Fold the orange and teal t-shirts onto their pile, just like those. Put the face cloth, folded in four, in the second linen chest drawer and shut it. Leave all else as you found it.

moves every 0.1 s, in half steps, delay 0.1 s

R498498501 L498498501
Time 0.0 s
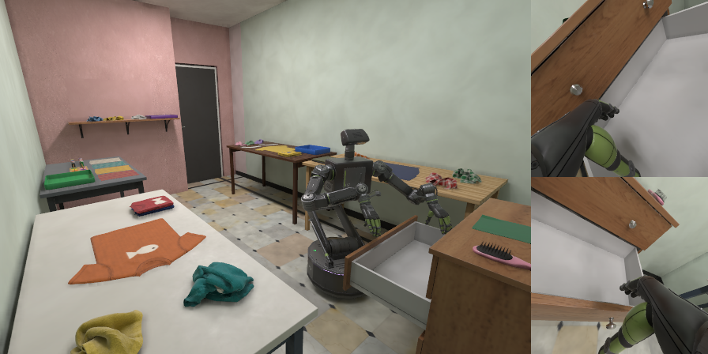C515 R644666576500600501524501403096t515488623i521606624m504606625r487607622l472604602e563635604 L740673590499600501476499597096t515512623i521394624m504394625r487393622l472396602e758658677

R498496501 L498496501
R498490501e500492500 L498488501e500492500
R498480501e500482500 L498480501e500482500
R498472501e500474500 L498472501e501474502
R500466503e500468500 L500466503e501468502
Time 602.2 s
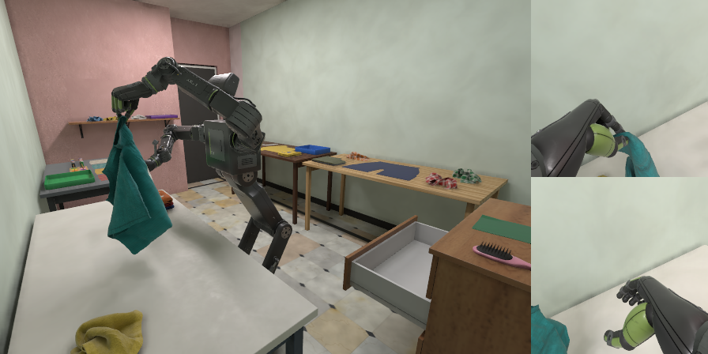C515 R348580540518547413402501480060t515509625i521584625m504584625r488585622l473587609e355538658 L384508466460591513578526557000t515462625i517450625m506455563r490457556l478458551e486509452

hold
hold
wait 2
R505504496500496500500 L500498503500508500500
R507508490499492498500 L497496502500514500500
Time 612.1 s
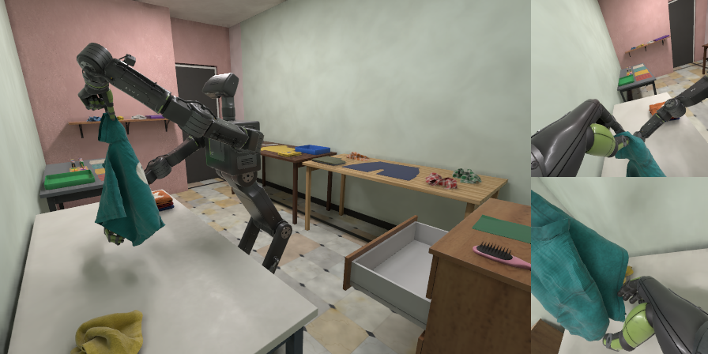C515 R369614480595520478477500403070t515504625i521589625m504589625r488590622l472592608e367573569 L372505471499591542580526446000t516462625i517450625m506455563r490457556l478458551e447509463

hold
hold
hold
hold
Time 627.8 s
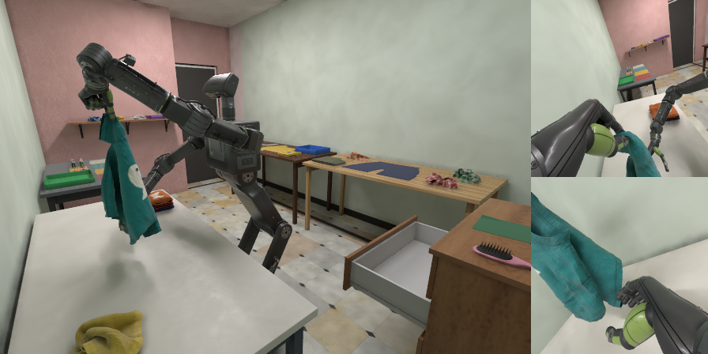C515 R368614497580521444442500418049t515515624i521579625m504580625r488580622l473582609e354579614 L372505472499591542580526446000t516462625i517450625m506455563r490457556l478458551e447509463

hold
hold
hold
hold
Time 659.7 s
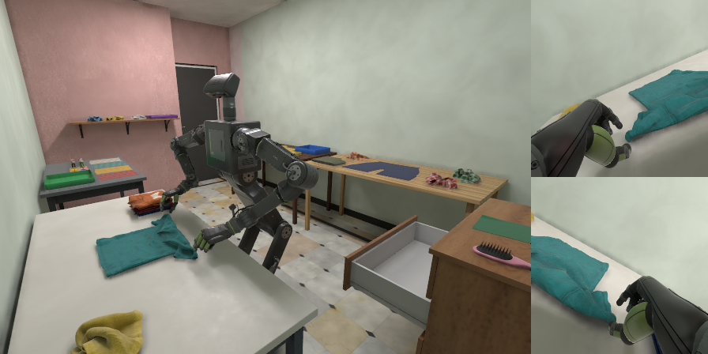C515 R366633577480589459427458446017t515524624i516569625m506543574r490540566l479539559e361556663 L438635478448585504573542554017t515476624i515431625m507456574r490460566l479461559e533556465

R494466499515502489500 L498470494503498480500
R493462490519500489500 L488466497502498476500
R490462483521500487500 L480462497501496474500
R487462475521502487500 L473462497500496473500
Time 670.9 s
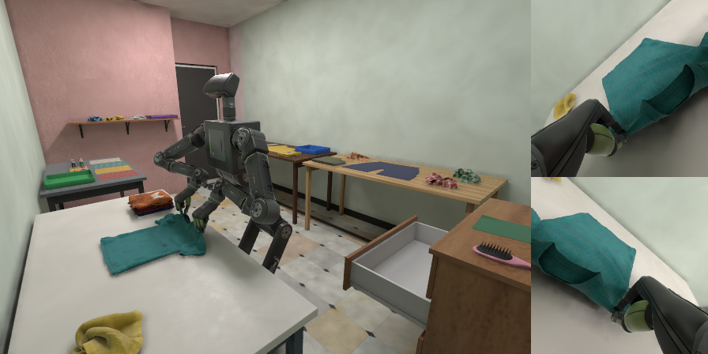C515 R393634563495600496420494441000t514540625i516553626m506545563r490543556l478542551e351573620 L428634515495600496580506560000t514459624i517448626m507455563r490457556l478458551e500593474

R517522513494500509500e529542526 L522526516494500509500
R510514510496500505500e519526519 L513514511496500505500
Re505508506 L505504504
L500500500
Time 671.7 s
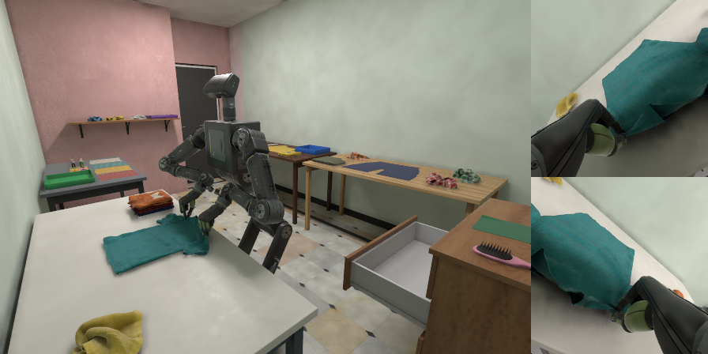C515 R396639566489599492420486441000t514540625i516553626m506545563r490543556l478542551e356581623 L432639518489599491579514559000t514459624i517448626m507455563r490457556l478458551e504594476

L500500500
R500500500
hold
L500498500
hold
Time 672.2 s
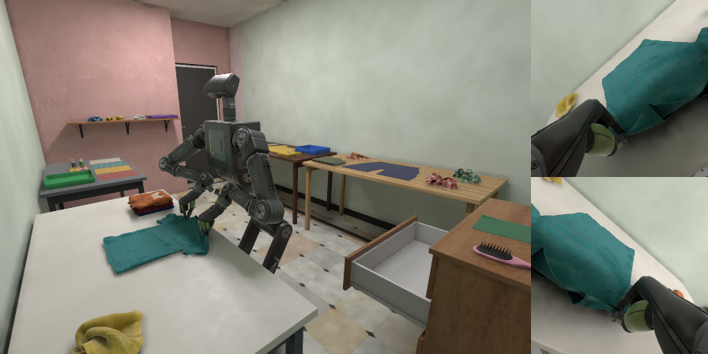C515 R396639566489599492420486441000t514540625i516553626m506545563r490543556l478542551e356581623 L432639518489599491579514559000t514459624i517448626m507455563r490457556l478458551e504594476

hold
R502498503t506536480i508464478m500500501r500500501 L502500503t506466482i508535479m500500501r500500501l500500501
R506500505t503520490i504481490m500499505r500499502l501498502e509508513 L506500505t503482492i503519491m500501505r500500503l501501503
R508500507t501499498i500502498m500498508r500499505l500499504e514512519 L509500506t502502499i500498499m500502510r500502508l501502507
R508500507t501492500i499510500m500500506r500498505l500498505e513512518 L510500507t501510500i498490500m500500508r500501506l500502505
R509500506t501490500i499510500m500500504r500499504e512512513 L508500507t501510500i497488499m500500506r500501503
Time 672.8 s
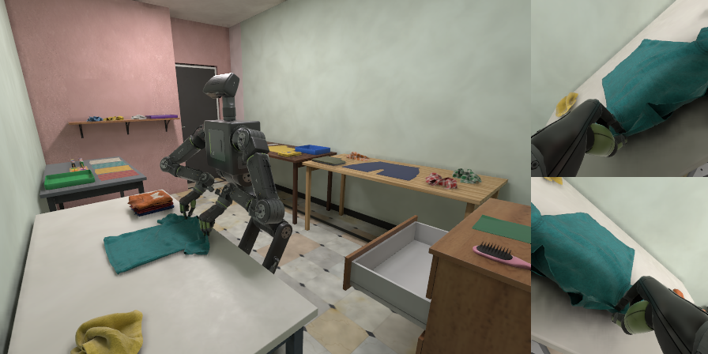C515 R396640566489599492420486441000t514539624i516554625m506544568r490542558l479540553e358582625 L433640519489599491579514559000t515460624i518448626m507456568r490458560l479460554e505594477

R508500504i499509501m500500502l500500502e511510512 L506500505t500509501i497490500r500500502l500500502
R505500504t500497500i500503500m500500502r500500502l500500502e507506510 L505500504t500503500i499497500r500500502
Rm500500502r500500502 Lr500500502l501500502
Rt500501500i500499500m500500502r500500502l501500502 Lt500499500
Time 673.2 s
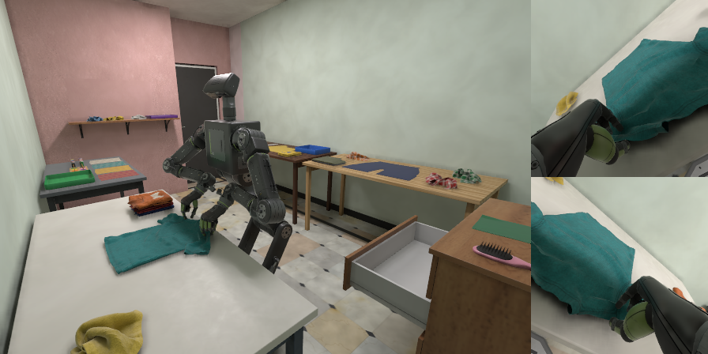C515 R398640567489599492420486441008t515530624i516563625m506544572r490541563l478540557e360584628 L434640520489599491579514559009t515470624i515436625m507456574r490459564l478461558e506595477

Rr500500502 Li500501500r500501501
hold
Rr500499501l500500501
Rt500496500i499504500r500499501 L500498500t500506500i500494500
R500494500505500494500 L499494498504504495500t500507500i500493500
R497488500509500489500 L500490497509508489500
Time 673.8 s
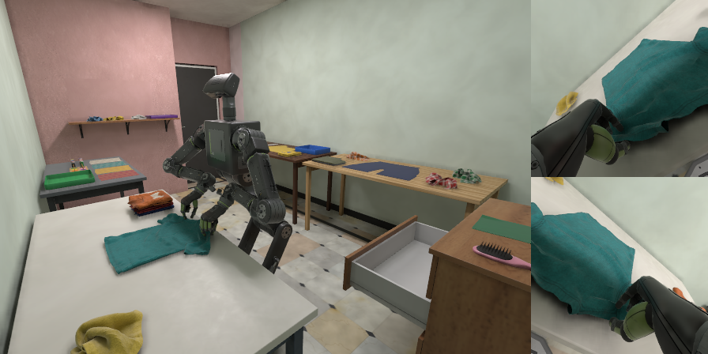C515 R398640567489599492420486441008t515530624i516563625m506544574r490540566l479539559e360584628 L434640520489599491579514559009t515470624i515436625m507456574r490460566l479461559e506595477

R496484498511500485500i500501500 L499486496512510486500
R496484498513500483500 L498486494514510485500
R497484500514500482500 L498484494514512482500
R493482500516500481500 L496482495515512479500
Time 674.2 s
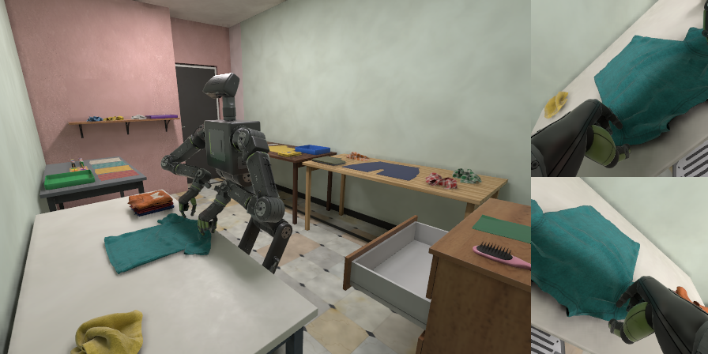C515 R398637567501600501420501440012t515527624i515566625m506544574r490540566l479539560e357581629 L434637519500600501584499554017t515476624i515431625m507456574r490460566l479461559e505591473

R493484500515500479500e478466501 L496480495515512479500
R493484500515500479500 L494478495516516481500
R493484500509500486500 L490476493512522489500
R493486500505500494500 L483474490506528498500
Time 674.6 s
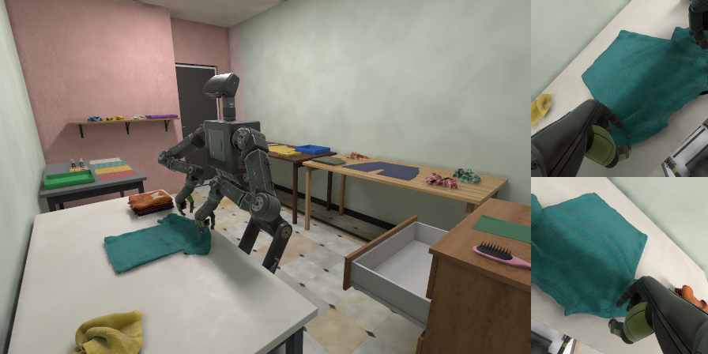C515 R396634568515598512421519442012t515527624i515566625m506544574r490540566l479539560e353574629 L433633518515598511588482543017t515476624i515431625m507456574r490460566l479461559e501586467

R490488503 L474468484505532504500
R485488503 L463466477504532505500
R481488501 L453466470504534505500e482452466
R476486501502500499500 L445464469504534505500
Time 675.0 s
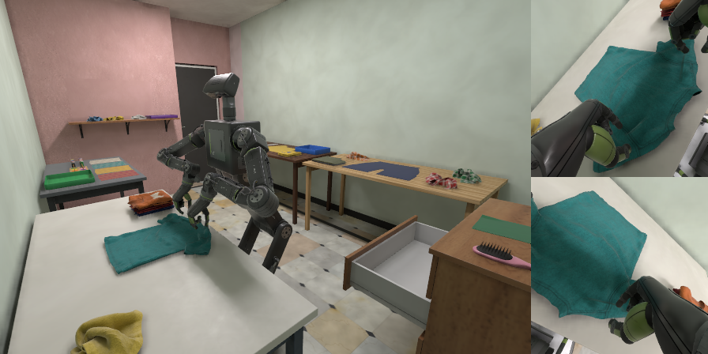C515 R394631568517598513422521442012t515527624i515566625m506544574r490540566l479539560e352571631 L427627514516598511596482520017t515476624i515431625m507456574r490460566l479461559e499579461

R472486503 L442464468505534506500
R472486503499500498500 L442464468505534506500
R471486504 L446464470499532508500
R466486505 L447464475494532512500
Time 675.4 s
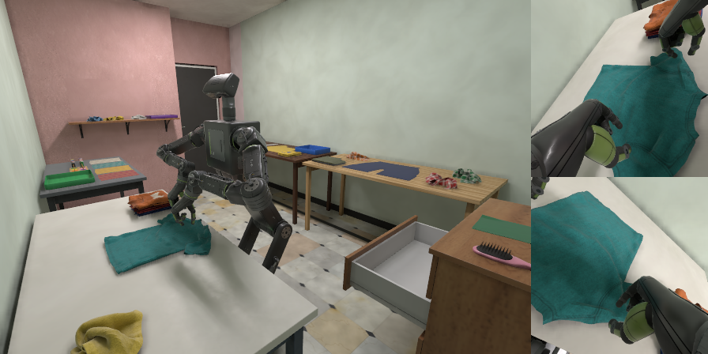C515 R388629568518597514422522442012t515527624i515566625m506544574r490540566l479539560e350566635 L414619506514599510599487495017t515476624i515431625m507456574r490460566l479461559e494570455

R464488504500500500500 L449466478492532513500
R462490503 L446466477491530514500
R461490501502500499500 L446470480491528514500
R461492501 L447472482491528511500
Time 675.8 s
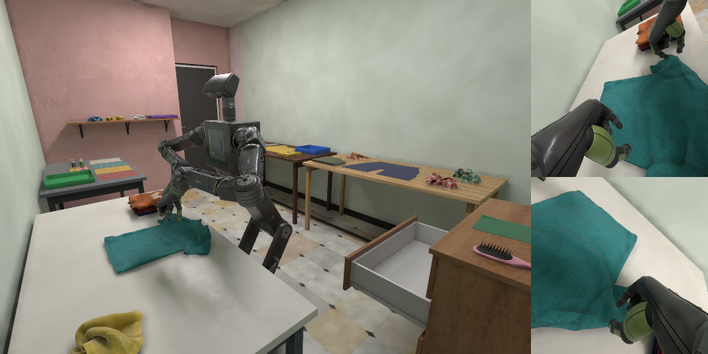C515 R379626569518597514422523442012t515527624i515566625m506544574r490540566l479539560e350560641 L401612501505600502596495473017t515476624i515431625m507456574r490460566l479461559e488566453

R461492501 L447472482491528511500
R462494503 L448472483491526511500
R462494503e501476514 L451474484494524512500
R464496502 L454476484493522510500
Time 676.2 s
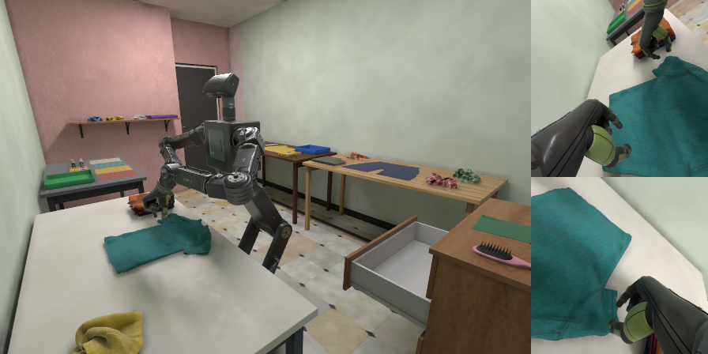C515 R371626569519597514422524442012t515527624i515566625m506544574r490540566l479539560e350556645 L389607497496600495589501454017t515476624i515431625m507456574r490460566l479461559e480563452

R467496502500500500500 L458478486493520510500
R472498503 L462480488494516509500
R484496502 L478488494496510505500
hold
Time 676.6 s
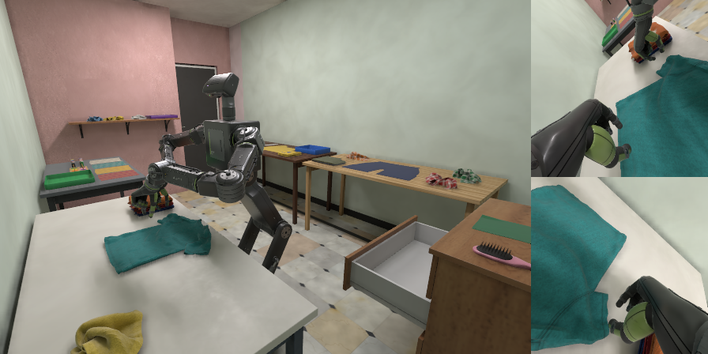C515 R364625569519597515422524442012t515527624i515566625m506544574r490540566l479539560e351552648 L379603494489599492582505443017t515476624i515431625m507456574r490460566l479461559e473562453

R502498499500500500500
hold
hold
hold
hold
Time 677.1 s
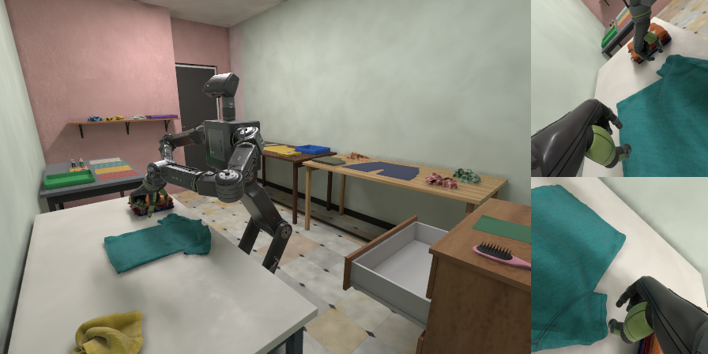C515 R363625569519597515422524442012t515527624i515566625m506544574r490540566l479539560e351552648 L379602494489599492581505442017t515476624i515431625m507456574r490460566l479461559e472561453

hold
R506496501 L506498501
hold
R503498500 L503498500
hold
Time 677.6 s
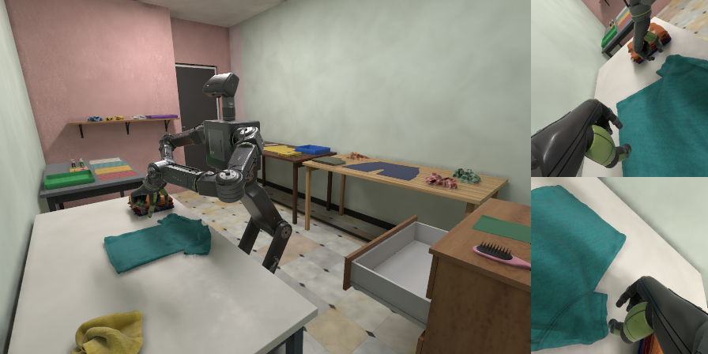C515 R364625569519597515422524442012t515527624i515566625m506544574r490540566l479539560e351552648 L380603494489599492581505442017t515476624i515431625m507456574r490460566l479461559e473561453

hold
R504500502498498501500 L475504511498502501500t500496499i500503499
R505504504497494502500 L445510520495504504500t501486497i501512497m500500498r500500498l500500499e443504514
R505506506497490502500 L430516526494508505500t500494499i500504499m499500500r500499500l501500500
R505506506497490502500 L424516528494508505500t501486496i502513496m500500498r500499498l500500498
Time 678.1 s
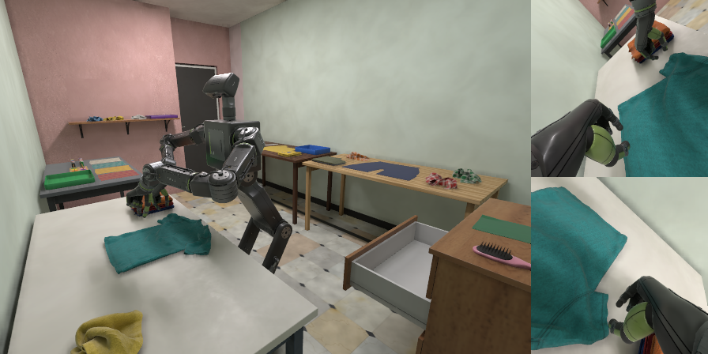C515 R364626569518597514424522439012t515527624i515566625m506544574r490540566l479539560e351552649 L372604496487599490580504440006t515468623i516438624m507456573r490460565l479461559e467562454

R506506505495490504500 L422518529493508508500t500501501i500499501m500500501r500500501l500500501
R509508506496488505500 L421522531491510509500t501493498i501507498m500500499r500500499l500500499
R509508506496488505500 L422526529491510509500t499510503i498491503m500500502r500500502l500500501
R509508506495486504500 L421526528491510509500r500500501
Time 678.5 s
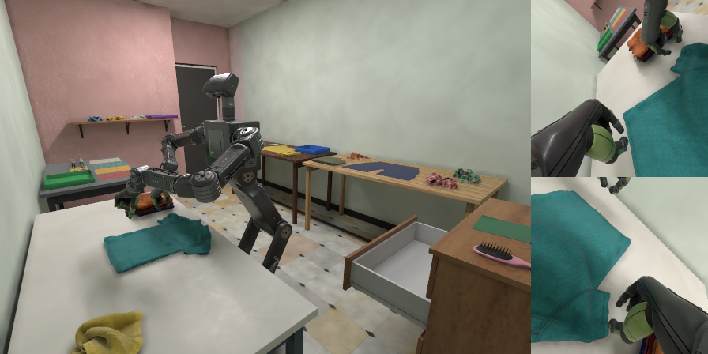C515 R365628571514598512429519433012t515527624i515566625m506544574r490540566l479539560e353552651 L354609503482597486575504434000t516463622i517443623m506456573r490460565l478461558e451564462

R509508506494486505500 L424528525490512507500
R508510507494486505500 L430530526489512508500
R508510507495486504500 L439532522490510510500
R509510506495486504500 L447534516490510510500
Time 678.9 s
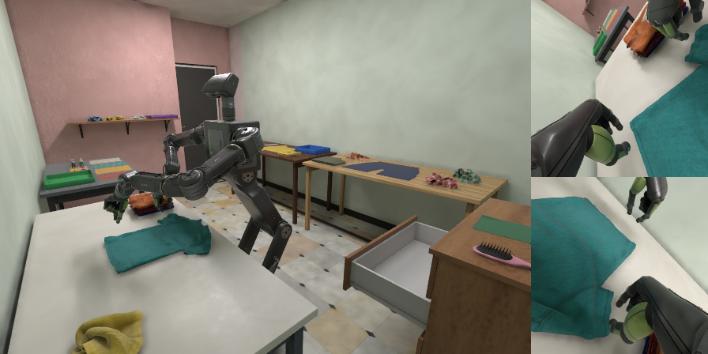C515 R366630572510599509436513425012t515527624i515566625m506544574r490540566l479539560e355552655 L338616508476595481569503428012t515472624i515434625m507456574r490460566l478461559e437566473

R509508506495486506500 L457534512491510509500
R509508506495486506500 L463536510493508508500
R509510506494486505500 L467536509495504506500
R508510507495488504500 L471534508496502505500
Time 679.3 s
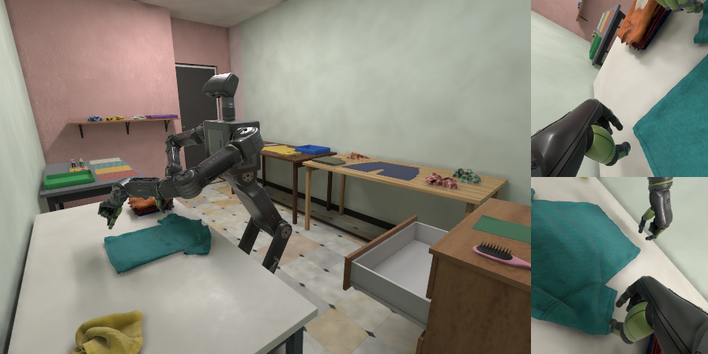C515 R367633573505600506444508418012t515527624i515566625m506544574r490540566l479539560e356552658 L327624511469592477564502424012t515472624i515434625m507456574r490460566l478461559e429569483

R508508507495488504500 L476534508496502505500e474500539
R508506504495488504500 L482534506496502505500e475496533
R508506504495488504500 L484532502496502505500
R508506504495490504500 L488528501496502505500
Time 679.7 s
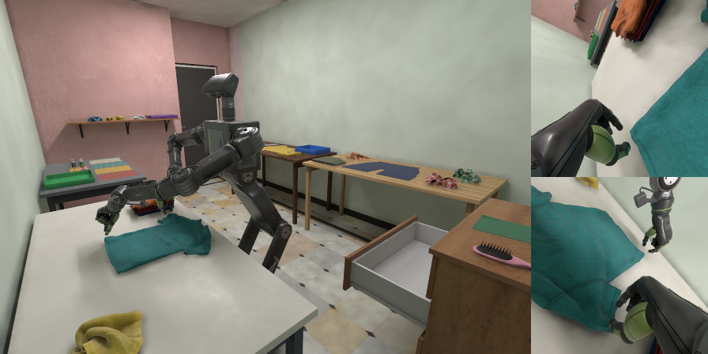C515 R368635574503600503451504413012t515527624i515566625m506544574r490540566l479539560e358552660 L322632512466591475563502423012t515472624i515434625m507456574r490460566l478461559e424569491

R508506504497492502500 L494526502
R505504504498492504500 L498522501497502502500
R504502502 L502514499
hold
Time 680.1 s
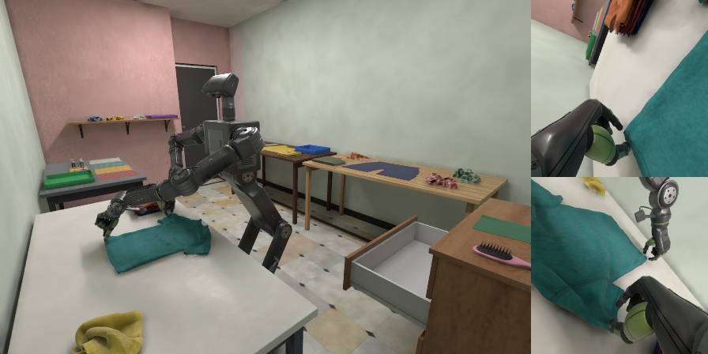C515 R369636575500600500457500410012t515527624i515566625m506544574r490540566l479539560e359552662 L320638512464589473562501422012t515472624i515434625m507456574r490460566l478461559e422571498

hold
hold
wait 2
L506494501
hold
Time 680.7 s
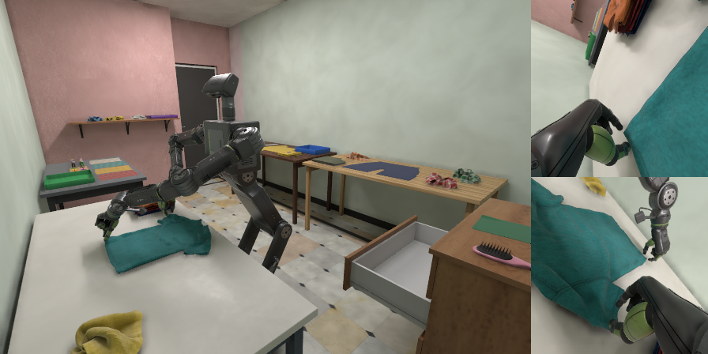C515 R369636575500600500457500410012t515527624i515566625m506544574r490540566l479539560e359552662 L320638512464589473562501422012t515472624i515434625m507456574r490460566l478461559e422572498

hold
hold
R503500498 L502498499
R503512498 L503508498
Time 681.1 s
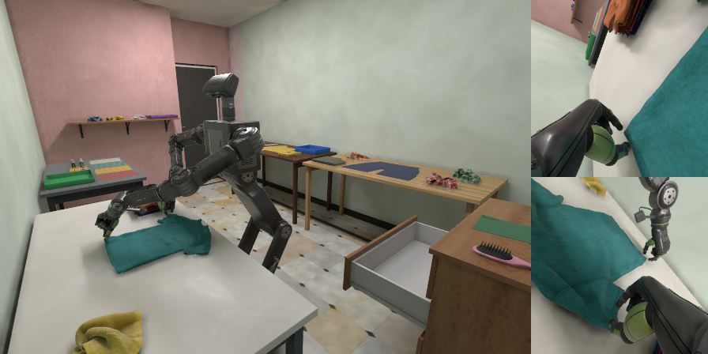C515 R369636575500600500457500410012t515527624i515566625m506544574r490540566l479539560e359552662 L320638512464589473562501422012t515472624i515434625m507456574r490460566l478461559e422572497

R503524498 L504518495
R505530496 L504524492
R503528498 L504522495
R504518499 L505516496
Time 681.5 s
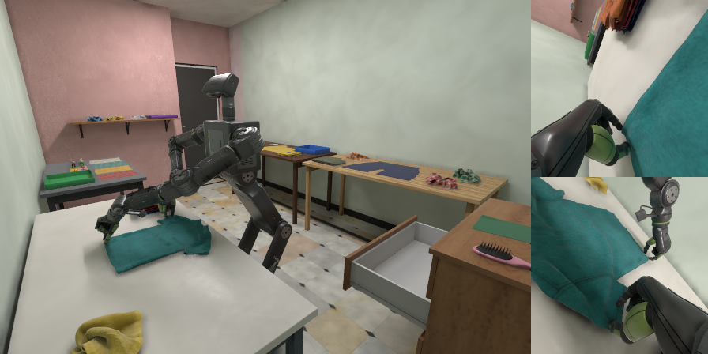C515 R370642574500600500457500410012t515527624i515566625m506544574r490540566l479539560e359555660 L320643511464589473562501422012t515472624i515434625m507456574r490460566l478461559e421573501

R504512502 L504510499
R504510502 Lt502500500
R501506502t501500501i500501500
R501504502i500501500 Lt503500500
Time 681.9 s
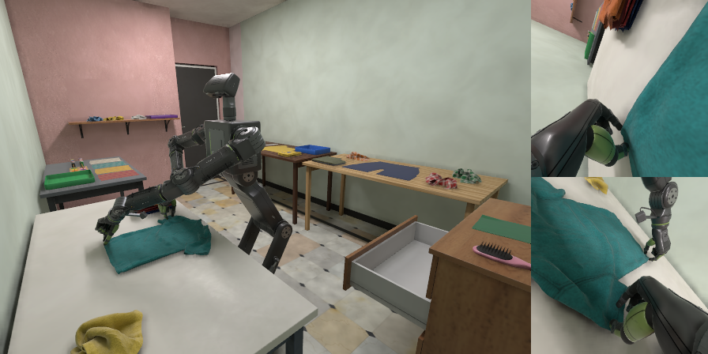C515 R370642574499600500457500410012t514527624i515566625m506544574r490540566l479539560e359556659 L320643511463589473562502422012t513473624i515434625m507456574r490460566l478461559e420572504

L506506498
Rt502500501i500502501 Lt504500500
Li500499500
L506504498
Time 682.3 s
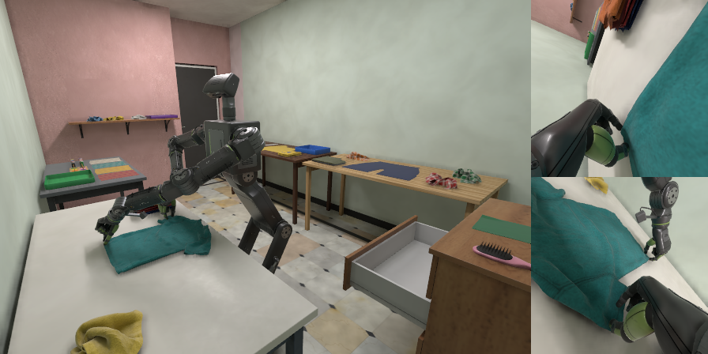C515 R370642574500600500457500410012t514528625i515566626m506544574r490540566l479539560e359556659 L320643511463589473562502422013t513473624i515434625m507456574r490460566l478461559e420573504

Rt502499500i499501500 Lt504500501
Lt505500501i500499501
Lt503497500i501502500
Rt501505500i500495500 L506506498t502490498i501510498m500500498r500500498l501500499
Lt503478493i503522492m500500497r500500497l501500497
R502504503t501506500i501494500 Lt505467486i506532485m500500497
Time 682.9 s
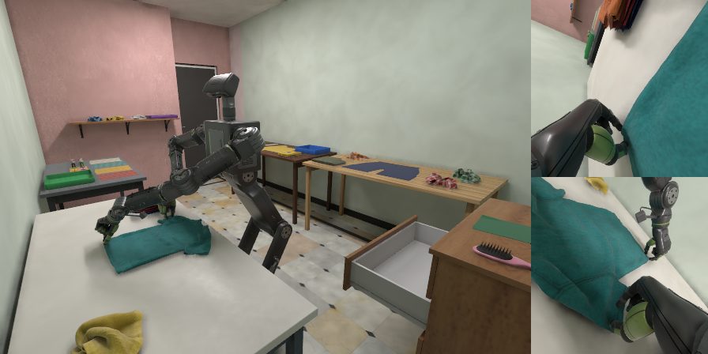C515 R370642574500600500457500410010t514529625i515564626m506544574r490540566l479539560e359556659 L320643510463589473562501422005t514467623i516439624m507456573r490460565l479461559e420573504

Rt501506500i501494500 Lt505470485i506528485m500500497r500500497l501500497
Rt500505500i501494500 Li505525486m500500497r500500497
Rt500505500i501494500 Lm500500497l500499498
R501504502t500505500i501494500 L504504499t505472485i506526485m500500497r500500497l500500498
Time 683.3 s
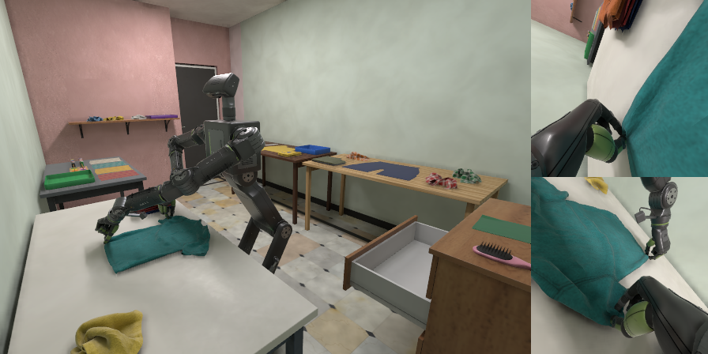C515 R370642574500600500457500410001t515535625i516558626m506544574r490540566l479539560e359556660 L320644510464589473562502422000t514460621i517446622m507456569r490460561l479461555e420573504

Rt500506499i500493499 Lt505471485i506527485m500500497l500500498
Rt500506499i501493498 Li506528485m500500497r500499497l500499498
Rt500506500i501493498 L504506499m500500497l500499498
Rt501508497i501491497 Lt505470485i506529484m500500497
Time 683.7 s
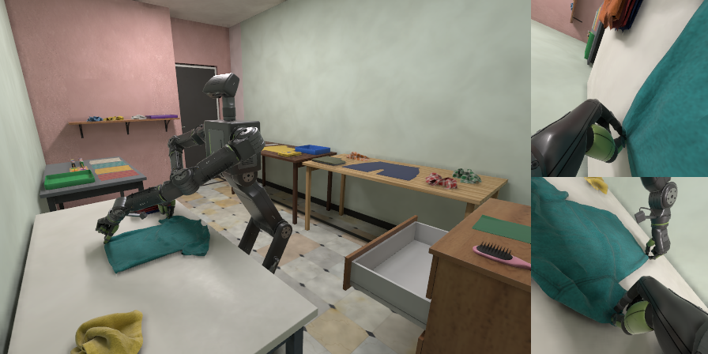C515 R370642574500600500457500410000t515538625i516554626m506544574r490540566l479539560e359556660 L320643510463589473562502422000t514461622i517447623m507456566r490459558l479460552e420573504

Rt503523490i505476489m500500497r500500498l500500498 Lt505469484i506529483m500499498r500499499l500499499
R501504502t505536481i508463479r500500497 L504506499t505468484
Rt506540478i509460476m500500497r500500497l501500497 L506504498r499499499
R501504502m500500497r500500497 Lr499499499
